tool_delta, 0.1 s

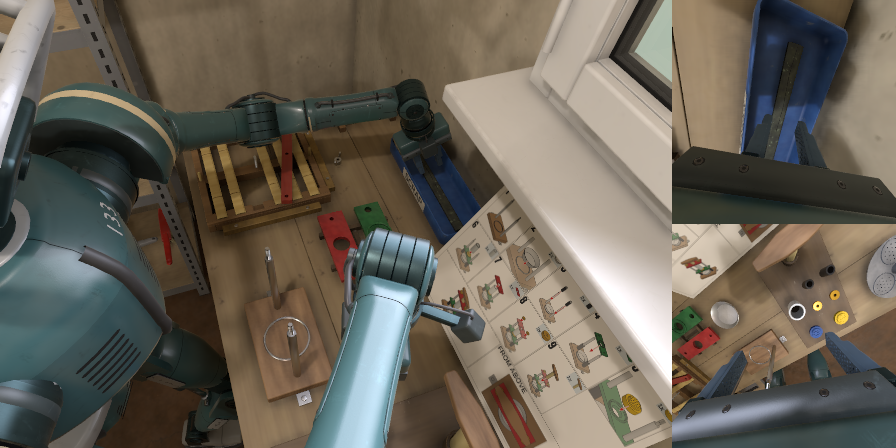R 57 573 226, 0 100 0, -2 0 -100, 110. L 223 787 764, 34 94 10, 89 -35 28, 33. Base. Camera 845, 1 80 60, 100 -1 0

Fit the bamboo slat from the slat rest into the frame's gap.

L513502475501501493500 B500500500
